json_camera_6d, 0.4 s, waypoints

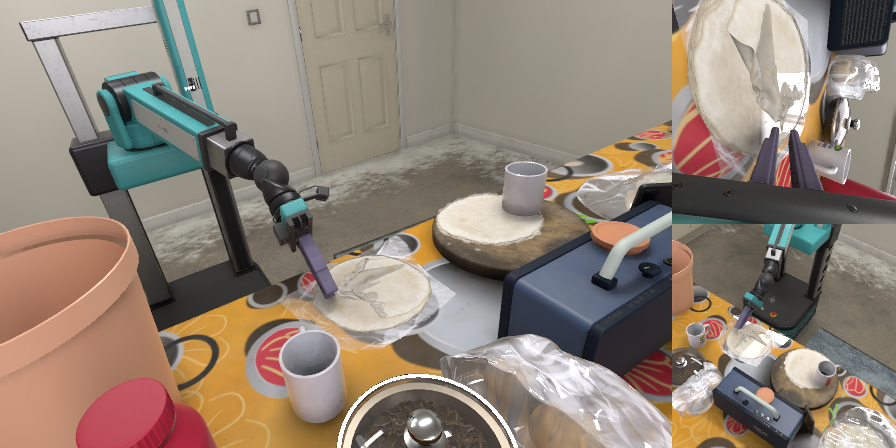R -13 120 730, 46 81 -36, 6 -44 -90, 16. Camera 1246, -12 -86 -50
{"arm": {"position": [-0.013, 0.120, 0.730], "rotation": [0.888, -0.387, 0.246, 0.059, -0.436, -0.898], "gripper": 0.016}}

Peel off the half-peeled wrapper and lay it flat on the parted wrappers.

{"arm": {"position": [-0.026, 0.120, 0.724], "rotation": [0.887, -0.381, 0.259, 0.072, -0.441, -0.895], "gripper": 0.016}}
